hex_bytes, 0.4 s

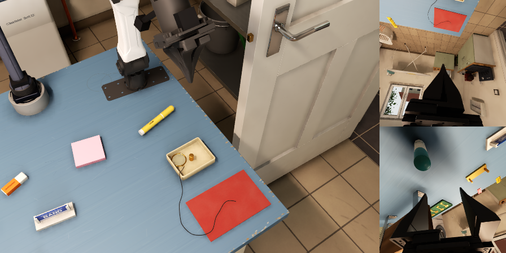R -545 666 271, 23 92 -32, 97 -21 11, 75. L -11 460 452, 34 79 -51, 85 -2 52, 0. Camera 785, -2 80 60, 100 2 0

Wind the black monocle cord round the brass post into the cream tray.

80080080080080080000082080486A7FA82E7BFCCC
